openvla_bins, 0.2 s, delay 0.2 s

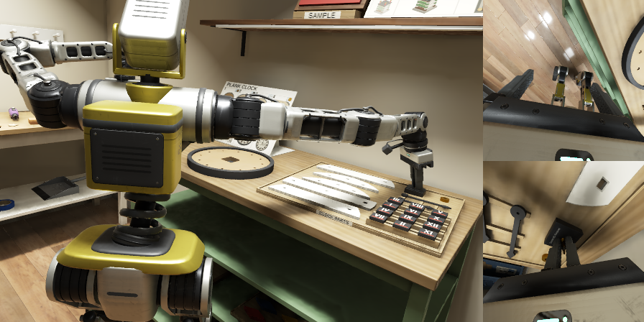R 568 75 1112, 20 93 30, -6 -29 95, 10. L -375 -142 1113, -8 95 29, 100 8 2, 110. Base. Camera 388, 8 -95 -29

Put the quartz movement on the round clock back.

128 123 126 128 128 128 1 128 128 128 128 128 128 255 128 128 128
